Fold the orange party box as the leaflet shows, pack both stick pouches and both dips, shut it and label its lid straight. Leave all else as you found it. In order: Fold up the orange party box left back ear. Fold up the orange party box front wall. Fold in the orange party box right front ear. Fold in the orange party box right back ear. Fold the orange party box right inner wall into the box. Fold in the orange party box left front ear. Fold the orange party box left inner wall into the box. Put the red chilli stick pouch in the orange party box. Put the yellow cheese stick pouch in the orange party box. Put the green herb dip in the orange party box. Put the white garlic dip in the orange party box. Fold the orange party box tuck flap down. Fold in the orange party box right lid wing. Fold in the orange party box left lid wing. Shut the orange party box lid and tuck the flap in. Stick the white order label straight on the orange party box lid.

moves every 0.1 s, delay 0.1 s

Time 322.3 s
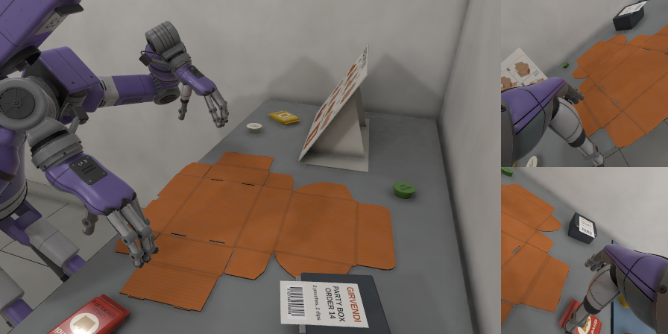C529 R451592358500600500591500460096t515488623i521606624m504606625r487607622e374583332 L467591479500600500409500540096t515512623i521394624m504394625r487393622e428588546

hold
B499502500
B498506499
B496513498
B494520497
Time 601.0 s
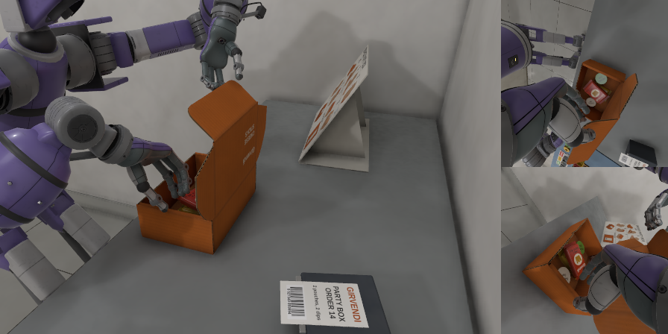C529 R462596394546588486531499595039t515518624i522573625m503571625r488569622e385590341 L490555444529551419565427478035t515480624i522429625m504431625r487432622e466543535

R492471481500488496500t500498501r500508500 L500487522502495513500r501490499e495492506
R491471479500485496500r500503500 L506493520503492514500
R491473479500485495500 L511499516503490514500
R491473478499485495500 L513502513502489515500
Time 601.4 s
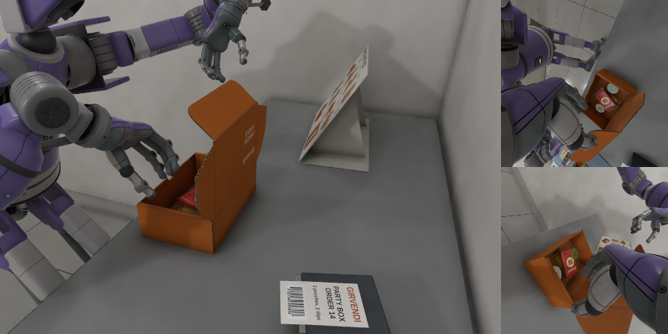C529 R459583387553585495513497599051t515514624i522579625m503579625r488579622e382584336 L490551453525559424579442481050t515486624i521421625m504421625r488420621e464540537

R491473478499485495500 L513504512502488515500
R493473479499485496500 L513504513502488515500
R496477481499485497500 L513503512502488514500
R501482484499484497500 L513503512502488514500
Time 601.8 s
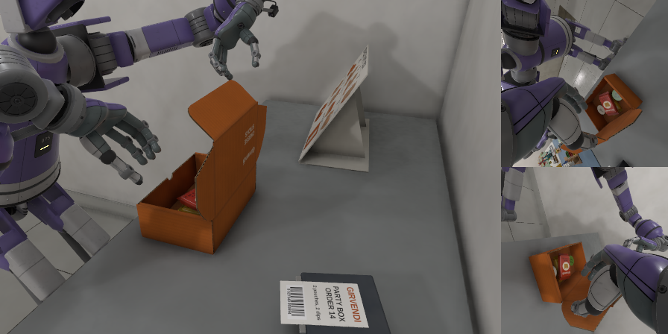C529 R456571378559581507491498600051t515514625i522579625m503579625r488580622e380579334 L496552459524567430592462495050t515486624i521421625m504421625r488420621e465541537

R508487487500484498500 L513503512502489514500
R514492490500485499500 L514504513502488514500
R519497494499485499500 L514504513501488514500
R521499496499485500500e528488507 L513506512502488514500e501500499
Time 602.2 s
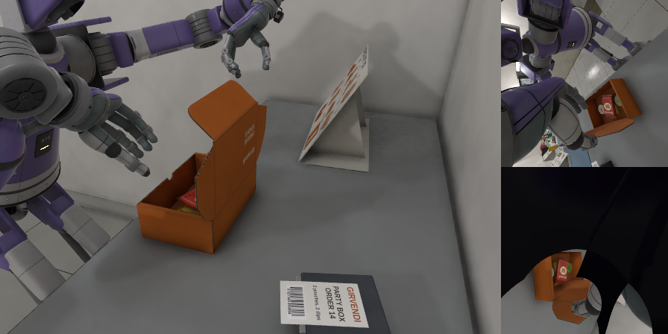C529 R460566373558579521468499595051t515514625i522579625m503579625r488580622e389577336 L501554464521573435598482511050t515486624i521421625m504421625r488420621e465542536

R522500496500484500500e526482506 L511509508502489515500e501501498
R523500496500485500500e525481507 L506518498501491512500e501507499
R524501496500485500500e527480509 L499532484501495506500e501514501
R518500497499488500500e522483508 L495531480501498502500t500499501e501513501
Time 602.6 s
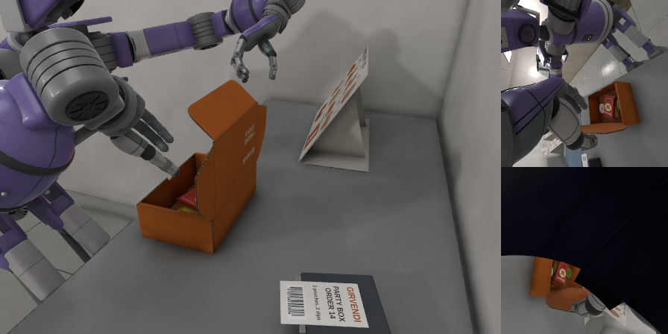C529 R469566372552579534446499584051t515514625i522579625m503579625r488580622e401571339 L504560466515578440597500525050t515486624i521421625m504421625r488420621e466544536

R508500499 L496516489
hold
hold
R500500500
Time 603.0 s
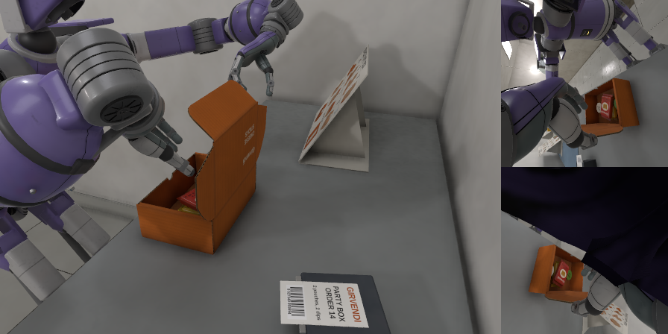C529 R472566372549579538440499580051t515514625i522579625m503579625r488580622e407566341 L503567461515579440597500525049t515485625i521421625m504421625r488420621e466547536

R503504502t500506500i499495501m501496501r500495500 L501504496t500495500i500504501m500504501r500505500
R507512505500500499500e498500499 L502511489
R510518508t500506500i500495500m500495500r500495500e498501499 L503517485499500499500t500495499i500505500m500505500
R511519509500500499500t500505500i500494500m500494500r500495500 L504519484t500495500i500506500m500506500r500504500
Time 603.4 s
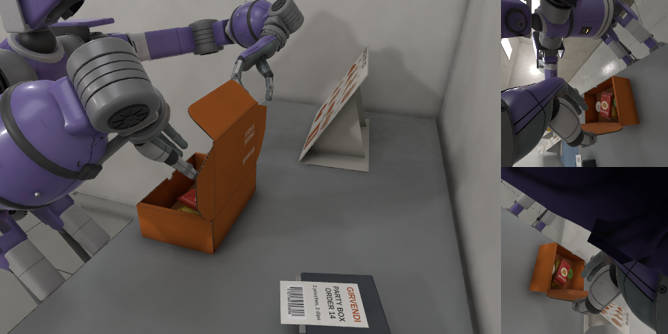C529 R475571374549579537440500580041t515519625i521575626m504575626r488575622e406567341 L504571458516578440597500526041t515481625i521425626m504425626r488424621e467549534

R512519510t500504500i500493500m500494500r500495500 L503520484t500496500i500506500m500506500r500504500
R512518509t500499500m500495500r500495500 L503519484t500501500i500505500m500505500r500504500
R509515507i500493500m500494500r500495500 L503515488t500503500i500506500m500506500r500504500
R504507503i500493500m500494500r500495500 L502507495i500506500m500506500r500504500
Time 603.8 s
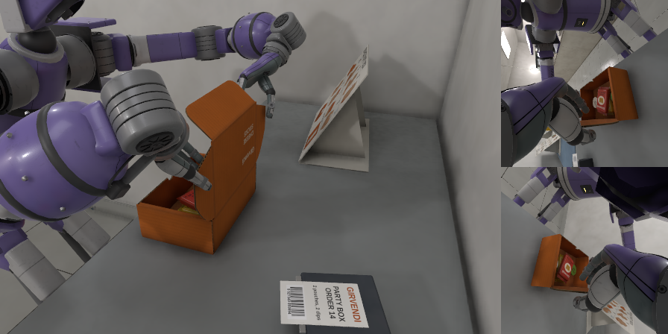C529 R479578377550578537440500580033t515521625i521568626m504569626r488570622e408569343 L505578452516578440597500525033t515479625i521431626m504431626r488428621e469551531

Ri500493500m500494500r500495500 Li500506500m500505500r500504500
Ri500493500m500494500r500495500 L499500500i500506500m500506500r500504500
R500500500i500493500m500494500r500495500 Li500506500m500506500r500504500
Ri500493500m500494500r500494500 Li500506500m500506500r500504500
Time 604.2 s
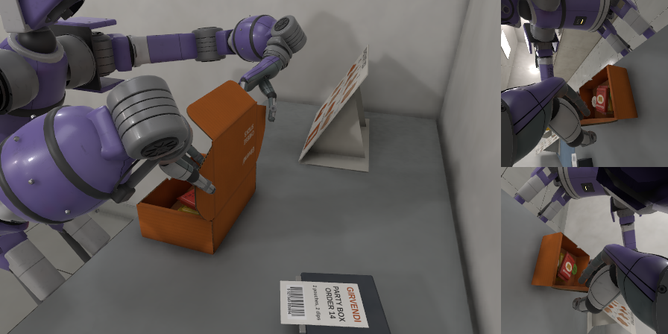C529 R480578378550578537440500580026t515519625i521559626m504561626r488564622e409570343 L505579451516578440597500526027t515481625i521439626m504439626r488434621e469552530

Ri500493500m500494500r500494500 Li500506500m500506500r500504500
Ri500494499m500494499r500500499 Li500506500m500506500r500504500
Ri500495499m500494500r500502499 Li500506500m500506500r500504500
Rt500505500m500499500r500499499 Lt500496499i500504499m500501499r500505500
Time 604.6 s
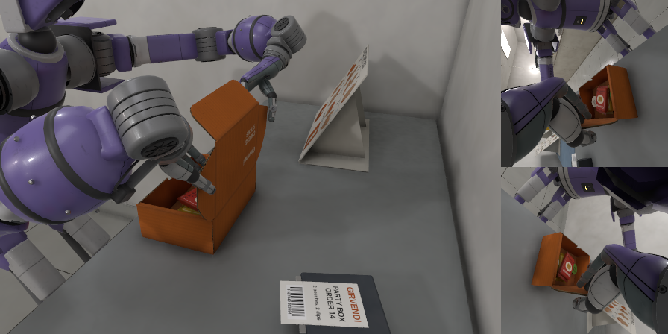C529 R480578378550578537440500580019t515519625i521552626m504555625r488561622e409570343 L505579451516578440597500526021t515481625i521445626m504445626r488438621e469552530

Rt501512498i500495498m500499499r500499500 Lt501487498i500506497m500503498r500509500
Rr500499500 Lt502478495i499510495m500505497r500509500
Rt501511498i500494498m500497499 Lt503471492i499513494m501508497r500506499
Rm500496499r500499500 Lt502476492i499511495m501508496r500506498
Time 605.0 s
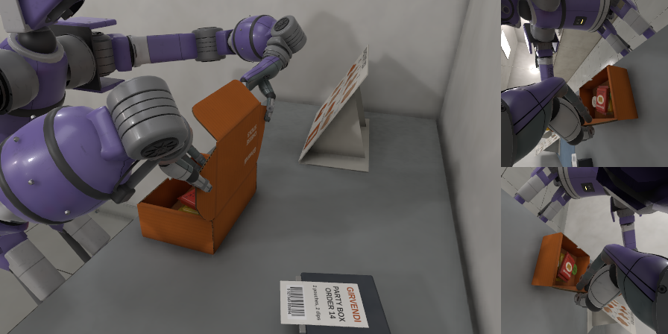C529 R480578378550578537440500580006t516529623i521546624m504554625r488561621e409570343 L505579451516578440597500525002t516469623i520455622m504448625r487445622e469552530

Rt500506499i499495499m500495498r500499500 Li499510496m501510496r501507497
Rt500507499i499494498m500493498 Lt502479492i500512495m500511495
Rt500509498i499493497r500499500 Lt502478492
Rt501512497m501494498 Lt502477492i497511495m501511495r500504498
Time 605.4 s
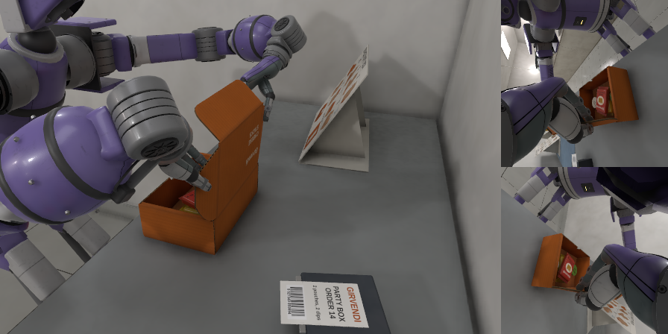C529 R480578378550578537440500580003t515530624i521544624m504551625r488560621e409570343 L505579451516578440597500525000t515468623i521456623m503450625r488448621e469552530

Rt501514496i499494497m501494497 Lr500502499
Rt501515496i499494497m501493497r500499500
Rt501515496i498493497
Rt501516495i498492496m500492496r500498500
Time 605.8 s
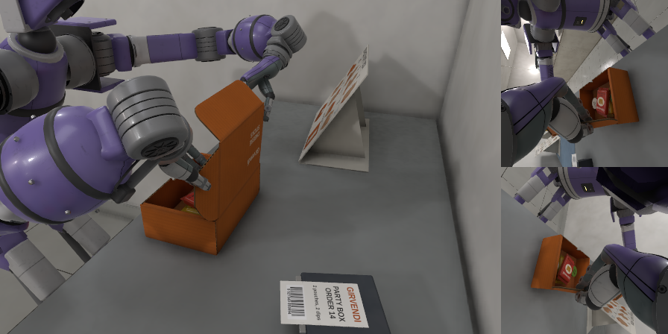C529 R480578378550578538440500580001t515531624i521544624m504551625r488558621e409570343 L505579451516578440597500525000t515468623i520456623m503451625r488448621e469552530

Rt501517495i498490496m501491496
R501501500t502518494i501489495r500498499
R501501500 Lt503476491i499512494
Rt503521493m500491496r500498499
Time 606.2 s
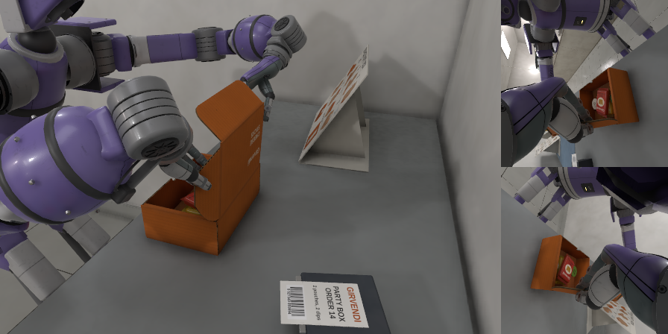C529 R480578378550578538440500580000t515532624i520544623m505549625r488556621e409570343 L505579451516578440597500525000t515468623i520456623m503451625r488448621e469552530

Rt503522492i500489494r500499500
hold
Rt504524491i500487493m501491494
hold
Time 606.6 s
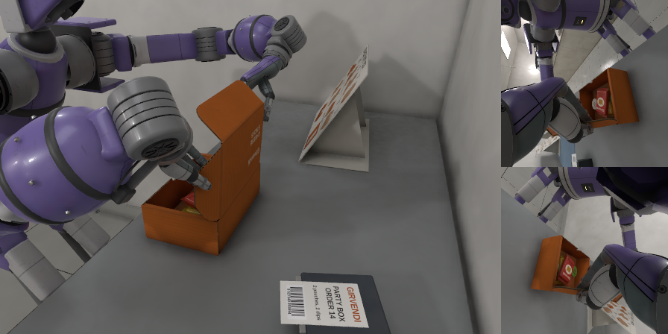C529 R480578378550578538440500580000t514532623i520544623m504549626r488555620e409570343 L505579451516578440597500525000t515468623i520456623m503451625r488448621e469552530

Rt504525490i499486493m500490494r500499500 Lr500501500
R499501502500506500500 L498501499500495500500
R495501505500513500500 L493501498500487500500
R493501508500518500500 L489501498500482500500
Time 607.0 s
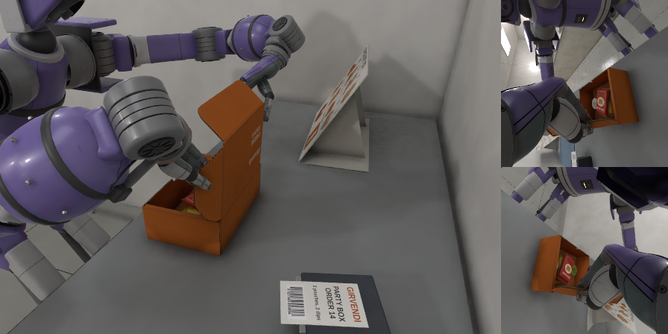C529 R479579379553578533447500585000t514532623i520543623m502549625r488554620e406572342 L504579451521578441594500533000t515468623i519456623m503451625r487448621e468552534

R492501509500519500500 L488501498500481500500e484497527
R493501509500519500500 L489501497500481500500
R493501509500519500500r500499500 L489501497499481500500
R492501509501520500500e475500490 L488500497499481500500
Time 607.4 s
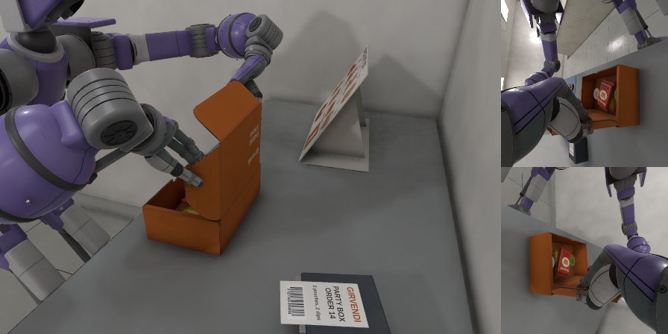C529 R476579382560578517472501596000t514532623i520543623m502549625r487554620e396574337 L500579450536578449582499557000t515468623i519456623m503451625r487448621e462551544

R492501509501520499500e475498490 L488500497499481500500
R494500509500519499500 L489500497499481500500
R496500509500519500500 L492500496500481500500
R499500508501519500500r501498499 L494500494500481500500
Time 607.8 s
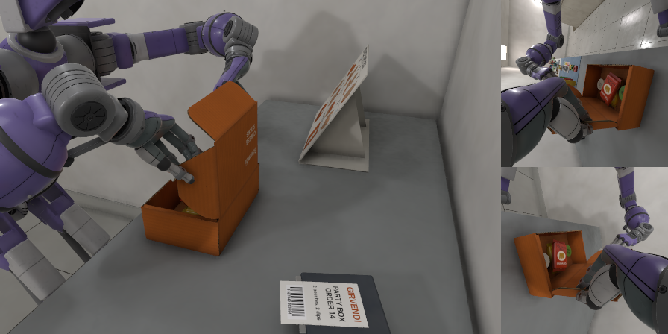C529 R474579385563578502495501600000t514532623i520543623m502549625r487554621e389573335 L496579449548578459566499575000t514468623i519456623m503451625r487447622e458550549

R501501508501519499500 L496500493499481500500t505476491i499513494m502511494
R503501508500519499500 L497500492499481500500
R504501508500519499500 L498501492499481499500e502491497
R505501508500520499500 L499501491499480499500e504490495
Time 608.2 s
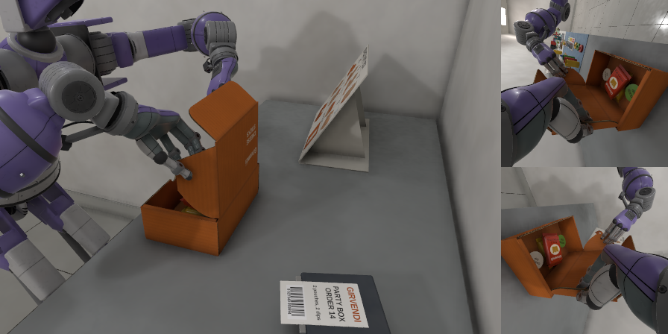C529 R474579388562577485523500597000t513532623i520543623m502549625r488553620e387573334 L494579446557578473543500590000t514469623i521458623m502451625r487448621e456548550

R505501508500520499500 L499501491499480499500
R505502507500519499500t505525491m503489494r500499500 L499501491499481499500
R505503507500518497500 L500502492498482498500
R507506504498514492500 L503505492496486493500
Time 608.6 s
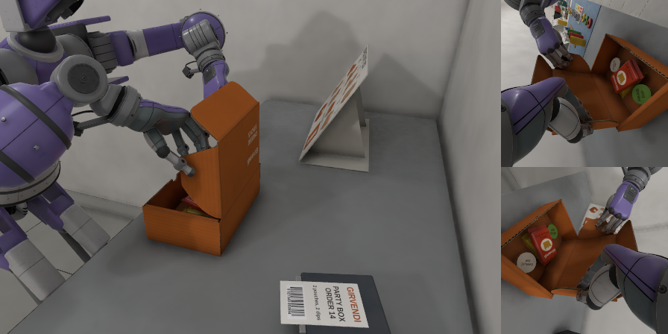C529 R476579391557575467551499586000t513532623i520543623m502549625r488553620e394573336 L494579443565576490514500599000t514469623i521457623m502451625r487448621e460545545

R509510499496507487500 L508509494494493487500
R510512497495502484500 L510512496494497483500i498511494m503511493
R510514496494501483500 L511514497494499482500
R511515495493500482500 L512515497493500482500
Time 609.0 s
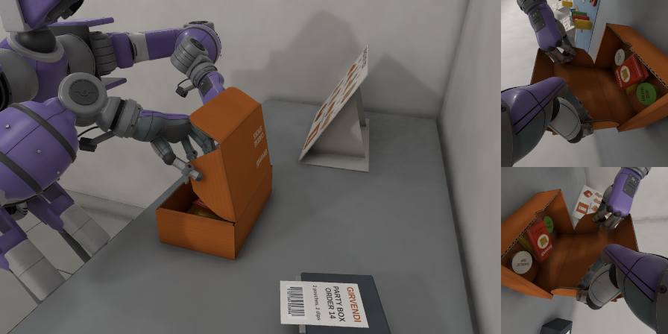C529 R480582391567562460556494583000t514532624i520543623m502549625r488553620e392578337 L497582441578561490508506599000t515468623i521457623m503452625r487448622e461550544

R513517495493500482500 L513517497493500482500
R514519495493500482500 L513519496494499482500e499527499
R513519495494500482500 L514519496494499483500
R512519495494500482500 L513520496494500482500
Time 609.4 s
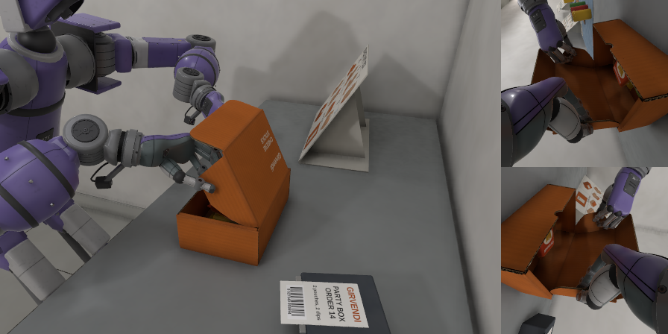C529 R486588389582535455553486584000t514532624i520543623m502549625r488553620e383591340 L503588439592535485511514598000t515468623i521457623m505452624r487447622e460563544

R512520495493500482500t506525490m503489493r500499500e482530516 L513521497493500482500
R511520495493501482500e482534521 L512521498493499482500
R511520496494501482500e482539529 L512521498494499482500
R508517496495500486500e486533526 L509518498496500486500t506476491i498513493r500501500
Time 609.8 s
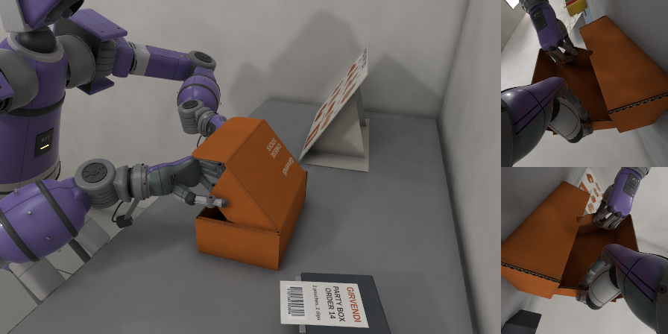C529 R490594387587512453549481585000t514532624i520543623m503549625r488553621e377600345 L507594437598512483515519597000t515468623i521457623m505452625r487447622e459574543

R503510497
hold
R500501499500501500500
hold
Rt505523492i499488494r500498500 Lt505478492m500509494r500502500
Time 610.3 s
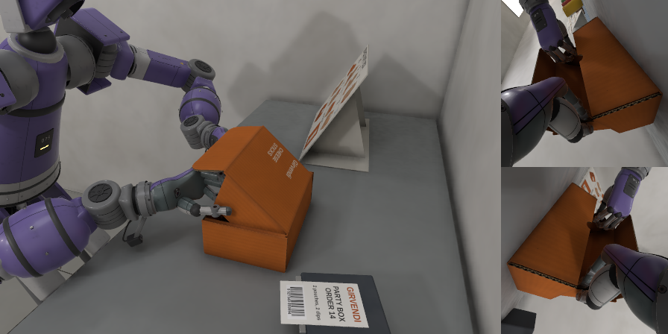C529 R491597387588503453547480586000t514532623i520543623m503549625r488552621e374608352 L508596436598503482517520596000t515468623i521456623m505452624r487447622e457580541

Rt502512497i499494497m501494497r500499500 Lt503489497i499506497m500505497r500501500
Rt500499500i501500500m500501500r500501500 Lt500501500i500499500m501500500r500499500
Ri500501500 Lm500499500
Rt501498500i500501501m500502500r500502500 Lt500502500i500499501m500498500r500498500
Rt501498500i500501501m500502500r500503500 Lt500502500i500499501m500498500r500497500
Rt501497499i500502500m500503499r500504500 Lt500503500i500498501m500497500r500496500
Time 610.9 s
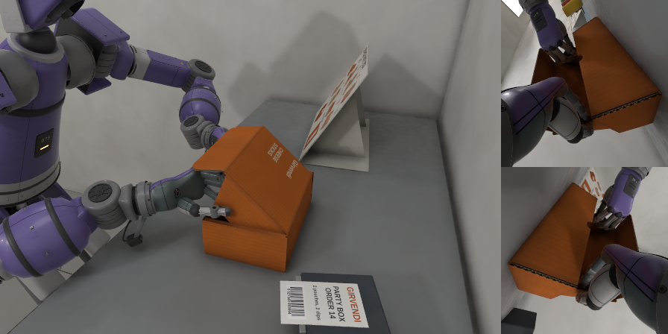C529 R491597387588503452547480586004t514530624i520547624m502551626r487554621e374609352 L509597437598503482517520597003t515470624i521454624m504449625r487446622e457580541

Rt500492500i501515501m500512499r500505500 Lt500508500i501485501m500488500r501492499
Rt500488501i501524501m500514500r500509500 Lt500512500i500473498m500485499r500487499
Rt500484501i500524500m501521500r500514501 Lt500516501i500472500m500483500r500483500
Rt501483501i500523500m501517501r500517501 Lt500513501i500479500m500483501r500488500
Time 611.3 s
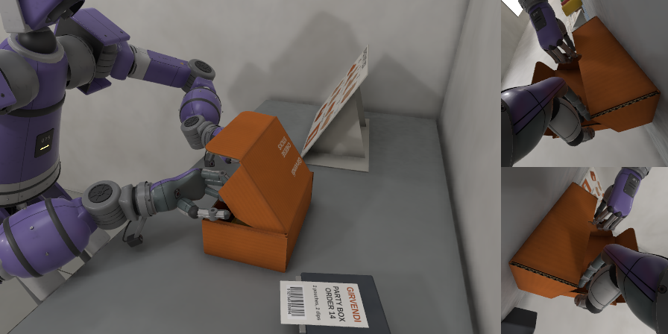C529 R491597387588503452547480586021t514523624i521558625m502561625r487560621e374609352 L509597437598503482517520597021t515477624i521442625m505440625r488438621e457580541

Rt501482500i500520500m501518500r500521501 Lt500507500m499487501r500489500
Rt500482500i500519501m501519500r500523500 Lt500501500
Rt500486500i500515500m501517500 Lt500498500
Rt500493500r500511499 Lt500497500m500499500r500498500
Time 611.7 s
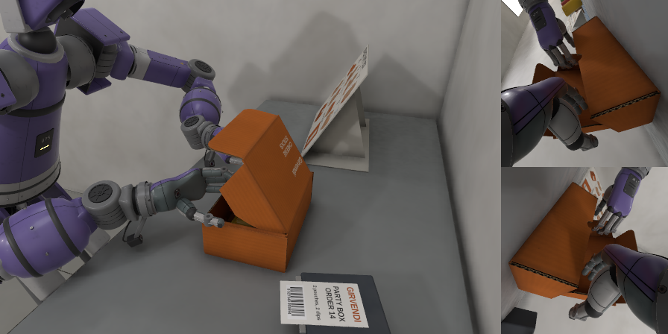C529 R491597387588503452547480586067t515502625i521586625m504583625r487583622e374609352 L509597437598503482517520597051t515488624i521422625m504423625r487423622e457580541

Rt500499500
Rt500503500
Rt500504500r500501500
hold
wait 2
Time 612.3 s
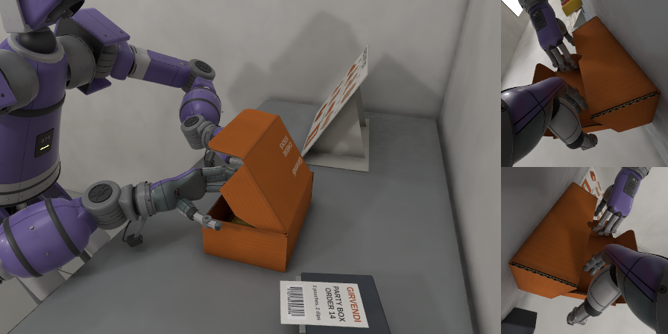C529 R491597387588503452547480586080t515499625i521594625m504594626r487595621e374609352 L509597437598503482517520597049t515485624i521421625m504422625r487421622e457580541

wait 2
R495498503 L492499501500500501500
R486496508500500502500 L479496503501499502500
R479495511501500503500 L470493505501499503500
R478495511501499503500 L468491505501500504500
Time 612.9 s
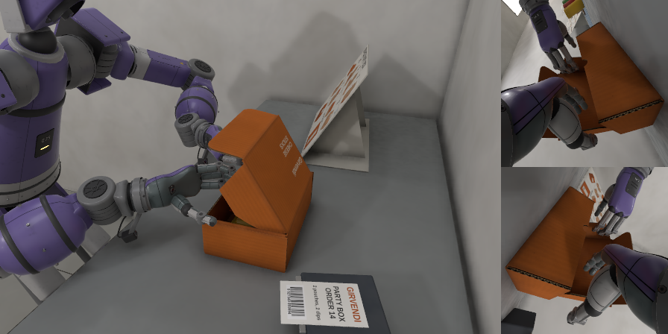C529 R486595389588505452548480586080t515499625i521594625m504594626r487595621e371607350 L501595438598505483516520597049t515485624i521421625m504422625r487421622e456580543

R481494506502499505500 L473487506498504507500
R483492499503498509500 L481482508494509510500
R488493492504497511500 L488478509492512511500
R494494485504496513500 L492478509491513511500
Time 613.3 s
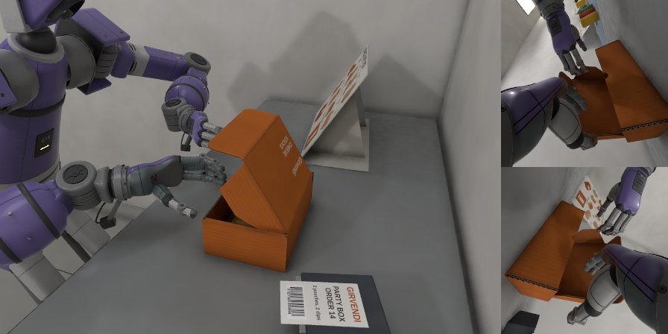C529 R480593390588514455547482586080t515499625i521594625m504594626r487595621e369602346 L493590440596515474521526594049t515485624i521421625m504422625r487421622e453576548

R498494480505496514500 L493477509490514511500
R499494479505496514500 L494478509491513511500
R499494479505496515500 L494477509491514511500
R499494479505496515500 L494477509490514511500e483485515
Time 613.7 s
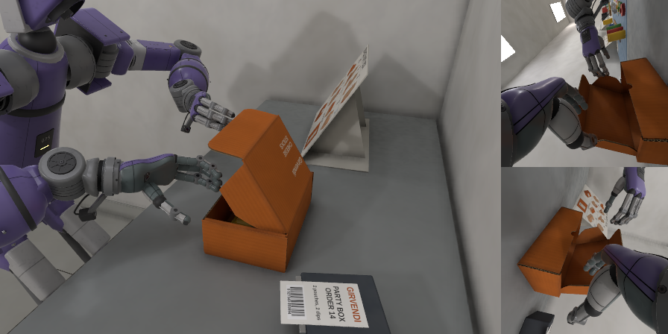C529 R478592383585535461546486588080t515499625i521594625m504594626r487595621e368585335 L489580443585525454533543584049t515485624i521421625m504422625r487421622e446567558

R499495479506496514500 L494479506491512512500e487490511
R500495478506497514500 L495478502492510514500
R501495481505497513500 L496480496493506515500
R502496485505498511500 L498484490495500513500
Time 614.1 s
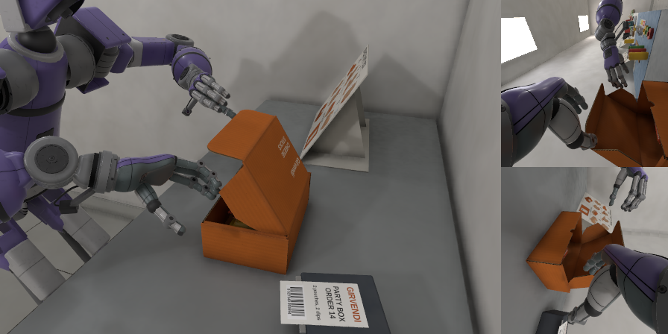C529 R478590373577556470543489589081t515499625i521594625m504596625r487595621e367567330 L486570444570534437535561571049t515485624i521421625m504422625r487421622e440563563

R503497487505498509500 L499487486497498511500
R505498486505499509500m499498500 L500488483498495512500
R508498484506499511500 L501489478500492513500
R513498483508499512500 L502491473502489514500
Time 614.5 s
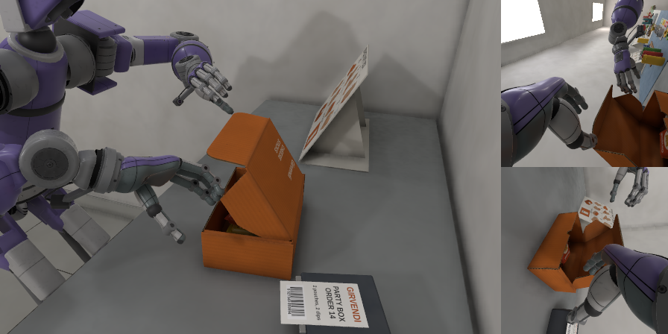C529 R479589368570566475543488589081t515499625i521594625m504595625r487595621e368564329 L486566438567542439521568570049t515485624i521421625m504422625r487421622e445560560

R519499484509500512500 L503493470503488515500
R523500485510501512500 L503492470503488515500
R527501486511502511500e534502506 L503491470503487515500
R529501487511503511500 L503491470503487515500e530475450
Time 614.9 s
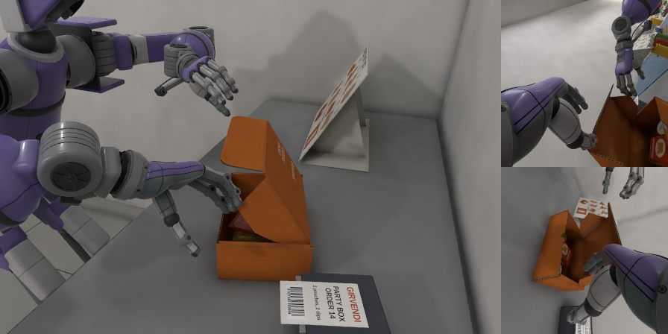C529 R487589362557581485545484588080t515499625i521594625m504594625r487595621e378565330 L487563426566558453494567574049t515485624i521421625m504422625r487421622e460554545

R530501487510503511500 L503491470503487515500e525474449
R530501487510503510500m500501500 L503490470503487515500
R530502488510503510500 L503491470503487515500
R529503492510504510500 L504491470503488514500
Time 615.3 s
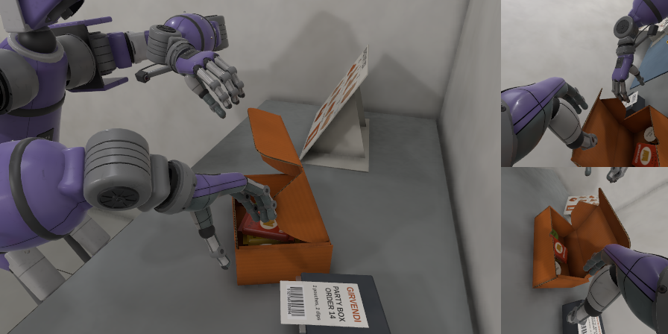C529 R499590357544590497551478583080t515499625i521594625m504594625r487595621e394566335 L488560414559574468466558574049t515485624i521421625m504422625r487421622e471544524

R528504498510505510500 L504490470502488514500
R526505506510505509500 L504491471502487514500
R524507517511506508500 L505491470502487514500e499482455
R523509524511507507500m500501500 L511493473502489513500
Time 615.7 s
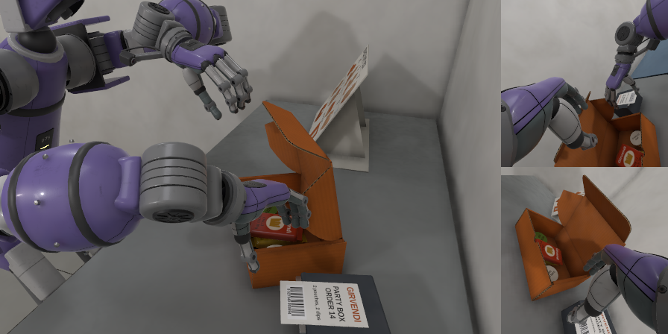C529 R511593359529595511561472574080t515499625i521594625m504594625r487594621e413565345 L490556401544588482439544566049t515485624i521421625m504422625r487421622e474534498

R523511530511508508500 L526496479502492510500
R520510528509506507500 L534499488501494507500
R511506516r502500501 L523500496
R503503504501501501500 L507500499
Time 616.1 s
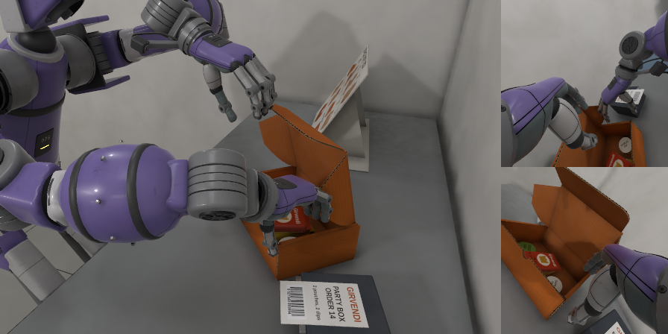C529 R518596370522595522569469566081t515499625i521594625m505595625r486595621e421566352 L499556395535593488428534560049t515485624i521421625m504422625r487421622e474533490

Rm499499499
hold
R500501500r501490500
Rm499499500r501488501
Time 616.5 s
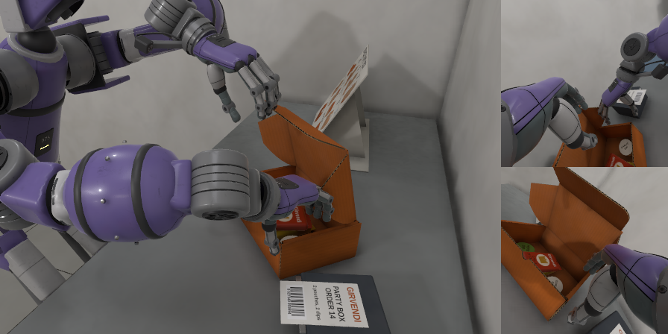C529 R519596370523595521569469565081t515499625i521594625m505595624r486596622e421566353 L500556395535593488428535560049t515485624i521421625m504422625r487421622e474534490

Rr501491500
Rr500495500
Rr500498500
hold
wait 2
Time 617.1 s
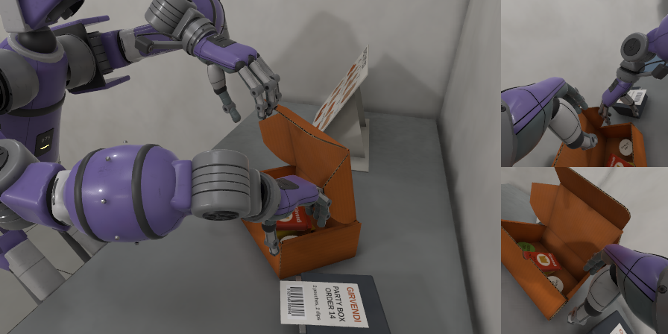C529 R518596370522595521569469565080t515499625i521594625m504594625r487583623e421566353 L500556395535593488428535560049t515485624i521421625m504422625r487421622e474534490

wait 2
R495499500500501500500t500503500i500495500m500495501r500496499 L493498503503507496500i500499500m500499500r500499500
R490499501500502500500t500509500i500489500m500489501r500495499 L486497507505514492500
R488499501500503500500t500510499i500487500m500487500r500495499e483501485 L483496508506516491500e500495519
R488499502500503500500t500510500i500487500m500488500r500497500 L484496508506516491500e499494518
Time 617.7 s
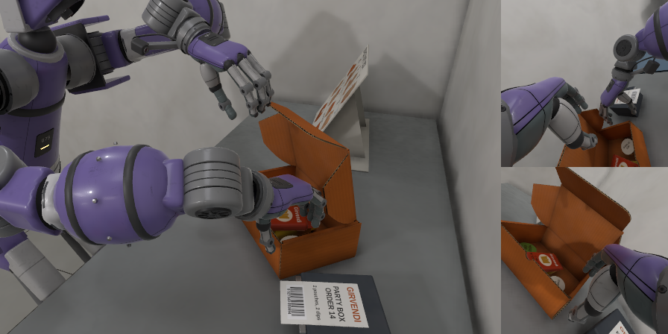C529 R516596370523595521571469564068t515504625i521587625m504587625r487579622e418567350 L496555396541590487440537570050t515485624i521421625m504421625r487420622e474534493

R488499503500503500500t500510500i500495500m500495500 L484497509506516491500
R488501505500503500500t500504500i500495500m500495500 L486499511506516491500
R489501508500505500500t500503500 L489499514506516491500
R490501511500506500500t500499500i501500500m500499500 L492501519506516492500
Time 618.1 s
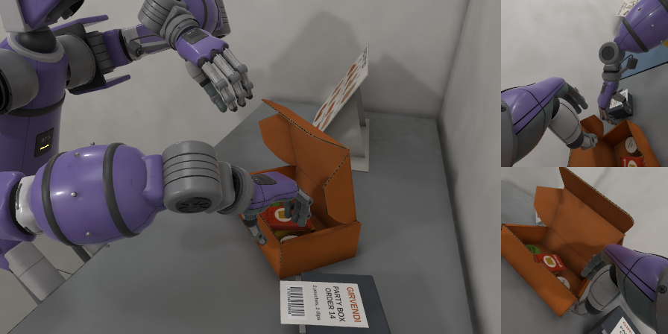C529 R511596372524595519574469560049t515514624i521578625m504578625r487577622e411567344 L490553400550585484464537585050t515485624i521421625m504421625r487420622e474532501

R491502515500506500500t500507500i500496500m500498500 L497504526506517492500
R492502516500507500500t500502500i500499500m500499500 L502506531506516491500
R493502516501507500500t500507499i500496500m500498500 L505508534506516491500e490507544
R493502516501507500500t500499500i500501500m500501500 L505509535506516492500
